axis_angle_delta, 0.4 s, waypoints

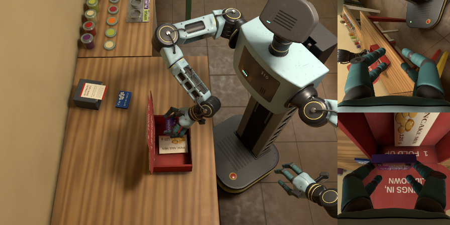R 453 -87 986, 59 -37 -71, 52 86 -2, 71, tips 19 -43 131, 19 44 131, -19 37 131, -19 -36 131. L 230 333 1060, 0 -71 -70, 1 70 -71, 32, tips 18 24 131, 19 -24 131, -19 -24 131, -19 25 131. Base. Camera 728 404 2184, -23 -40 -89, -85 53 -3

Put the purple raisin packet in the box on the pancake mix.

right position: 2.4 3.7 -0.2; rotation: 0.64 -0.24 0.73 0.9; gripper: 5.5; thumb: 0.0 0.5 0.0; index: 0.0 -0.9 0.0; middle: 0.0 -0.2 0.0; ring: 0.0 0.2 0.0
left position: -0.1 0.0 0.0; gripper: 3.3; thumb: 0.0 -0.1 0.0; index: 0.0 0.0 0.0; middle: 0.0 0.0 0.0; ring: 0.0 0.0 0.0
base: 0.0 0.0 0.0
